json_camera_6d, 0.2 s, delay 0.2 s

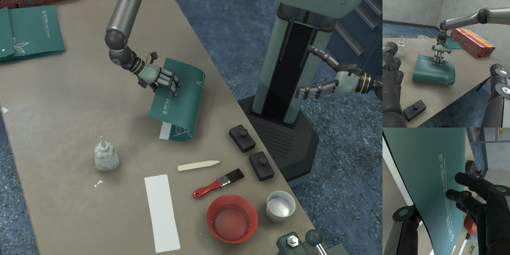R -74 -134 1660, 73 51 45, 64 -29 -71, 0, tips 0 -11 145, 23 21 147, 0 7 143, -23 22 147. L 341 -167 1331, -95 -24 19, 29 -91 30, 126, tips 0 76 145, 23 -74 147, 0 -74 147, -23 -74 147. Camera 1425, 5 -55 -83
{"right": {"position": [-0.074, -0.134, 1.660], "rotation": [0.229, -0.809, 0.542, 0.641, -0.294, -0.709], "gripper": 0.000, "thumb": [0.000, -0.011, 0.145], "index": [0.023, 0.021, 0.147], "middle": [0.000, 0.007, 0.143], "ring": [-0.023, 0.022, 0.147]}, "left": {"position": [0.341, -0.167, 1.331], "rotation": [-0.101, -0.345, -0.933, 0.289, -0.908, 0.305], "gripper": 0.126, "thumb": [0.000, 0.076, 0.145], "index": [0.023, -0.074, 0.147], "middle": [0.000, -0.074, 0.147], "ring": [-0.023, -0.074, 0.147]}}

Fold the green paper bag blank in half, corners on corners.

{"right": {"position": [-0.063, -0.105, 1.696], "rotation": [0.218, -0.810, 0.544, 0.813, -0.157, -0.560], "gripper": 0.000, "thumb": [0.000, -0.004, 0.142], "index": [0.023, 0.021, 0.147], "middle": [0.000, -0.003, 0.139], "ring": [-0.023, 0.021, 0.147]}, "left": {"position": [0.341, -0.166, 1.331], "rotation": [-0.100, -0.345, -0.933, 0.288, -0.908, 0.305], "gripper": 0.126, "thumb": [0.000, 0.076, 0.145], "index": [0.023, -0.074, 0.147], "middle": [0.000, -0.074, 0.147], "ring": [-0.023, -0.074, 0.147]}}
